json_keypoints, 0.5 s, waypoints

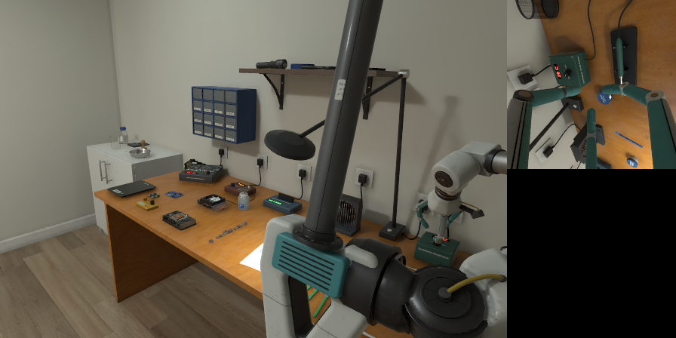R 651 -88 955, 56 13 -81, -68 64 -36, 39, tips 0 -26 200, 23 13 200, -23 13 200. Base. Camera -405 -254 1415, 72 63 -29, 67 -75 2
{"arm": {"points": [583.0, -103.7, 1053.1, 670.8, -106.7, 966.2, 630.7, -68.6, 944.6], "thumb": [0.0, -26.0, 199.6], "index": [22.7, 13.0, 199.6], "middle": [-22.6, 12.8, 199.6]}, "base": [0.0, 0.0, 0.000]}

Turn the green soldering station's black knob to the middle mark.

{"arm": {"points": [582.6, -102.3, 1053.3, 670.6, -105.5, 966.5, 630.3, -67.3, 944.7], "thumb": [0.0, -25.7, 199.6], "index": [22.8, 12.9, 199.4], "middle": [-22.7, 12.7, 199.6]}, "base": [23.7, -23.1, 0.006]}
